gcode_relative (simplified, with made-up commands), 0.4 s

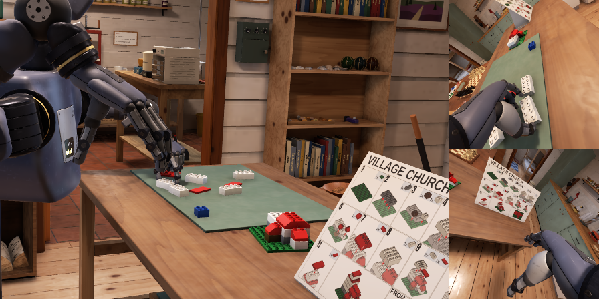R 329 -503 1108, 0 0 -100, 100 0 0, 96, tips 15 -12 123, 21 106 124, 4 106 125, -13 107 122, -28 104 102. L 290 476 838, 4 -2 -100, -77 64 -4, 41, tips 15 -11 125, 15 -91 125, 6 -44 75, -10 -40 66, -21 -39 59. Base. Camera 485 -1348 1295, -1 98 -19, 100 2 5

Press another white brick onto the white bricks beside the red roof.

T2 G91 G1 X2.8 Y-2.8 Z20.0 A0.0 B0.2 C0.5 S35.4
T2 M100 (thumb) 0.0 -2.1 0.0
T2 M100 (index) 0.0 -4.4 0.0
